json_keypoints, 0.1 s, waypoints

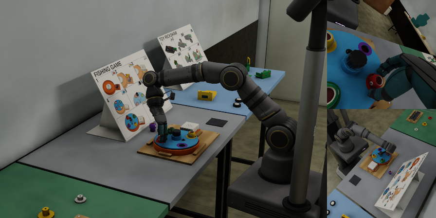R 466 161 53, 1 1 -100, -73 69 0, 38, tips 12 14 105, 20 64 105, 6 65 106. Base. Camera -413 1419 761, 53 -77 -36, -82 -57 0
{"arm": {"points": [464.4, 159.7, 173.2, 487.0, 140.5, 53.4, 444.7, 180.6, 53.2], "thumb": [12.5, 13.6, 104.6], "index": [20.5, 64.0, 105.4], "middle": [5.6, 64.9, 105.8]}, "base": [0.0, 0.0, 0.000]}

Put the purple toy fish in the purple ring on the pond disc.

{"arm": {"points": [472.0, 152.1, 201.6, 495.8, 131.8, 81.7, 451.1, 174.2, 81.5], "thumb": [12.6, 12.6, 104.6], "index": [20.5, 66.0, 105.3], "middle": [5.5, 65.8, 105.7]}, "base": [-0.2, -1.0, 0.000]}
